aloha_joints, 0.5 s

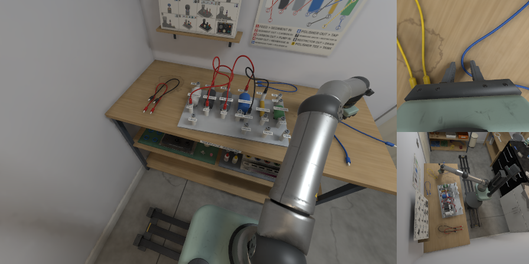R joints 4 65 -44 54 33 55 21, 725 -317 827, 19 -29 -94, -83 -55 0, 35. Torso joints 421. Base. Camera 3 173 1424, 56 19 -80, 32 -95 0
[0.064, 1.129, -0.760, 0.941, 0.578, 0.958, 0.360, 0.32, 0.421, 0.000, 0.000, 0.000]

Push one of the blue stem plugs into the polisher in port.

[0.079, 0.902, -0.672, 1.243, 0.563, 1.006, -0.058, 0.32, 0.420, 0.000, 0.000, 0.000]
